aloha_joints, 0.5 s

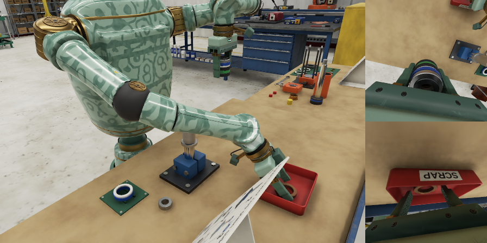R joints 74 4 -97 52 -143 45 34, 654 14 24, 57 25 -79, -40 92 0, 72. L joints 110 46 -91 131 138 -110 121, 344 164 266, 0 0 -100, 1 -100 0, 56. Torso joints 352. Base. Camera 787 -565 510, -58 67 -46, 77 64 -4
[1.919, 0.810, -1.596, 2.289, 2.415, -1.921, 2.109, 0.51, 1.298, 0.062, -1.700, 0.909, -2.488, 0.792, 0.590, 0.65, 0.352, 0.000, 0.000, 0.000]

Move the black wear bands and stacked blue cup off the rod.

[1.924, 0.809, -1.595, 2.289, 2.420, -1.923, 2.111, 0.42, 1.402, 0.142, -1.722, 1.089, -2.466, 0.882, 0.603, 0.65, 0.352, 0.000, 0.000, 0.000]
